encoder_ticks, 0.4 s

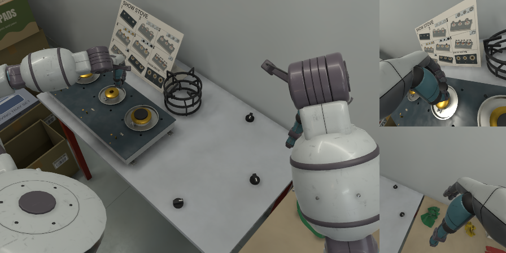R joints 136 36 -51 95 72 -115 48, 717 -171 582, 0 0 -100, 100 0 0, 119, tips 21 -14 152, 30 130 154, 6 130 155. L joints 115 90 -81 113 53 -80 74, 638 632 172, 3 4 -100, -66 -75 -5, 25, tips 21 -31 153, 31 -76 155, 6 -78 154. Torso joints 367. Base. Camera 188 -366 1183, 40 48 -78, 77 -63 1
3590,2461,1467,3128,2865,745,2597,119,21,-14,152,30,130,154,6,130,155,3354,3076,1131,3337,2649,1139,2894,25,21,-31,153,31,-76,155,6,-78,154,367,0,0,2048

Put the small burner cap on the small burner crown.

3596,2459,1468,3124,2865,742,2595,119,21,-14,152,30,130,154,6,130,155,3356,3136,1081,3354,2636,1209,2885,10,24,-43,151,30,-67,153,6,-76,153,363,0,0,2048
